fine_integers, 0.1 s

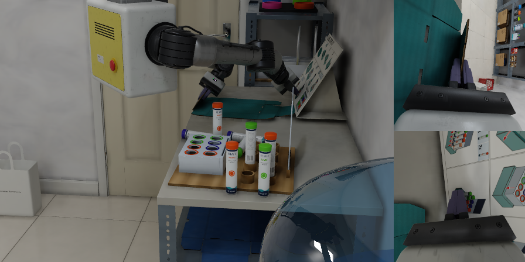R 761 58 918, 76 8 -64, 62 -37 69, 0. L 424 245 892, -76 -17 -62, -58 61 54, 3. Base. Camera -741 -1607 1528, 49 80 -34, 85 -53 0
76117,5813,91824,20632,14549,10211,0,42439,24526,89207,10614,-19921,-2906,294,0,0,0

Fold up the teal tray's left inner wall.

76696,4942,91472,20580,14503,10194,500,41971,24235,88743,10702,-19720,-2914,9,2,0,-1
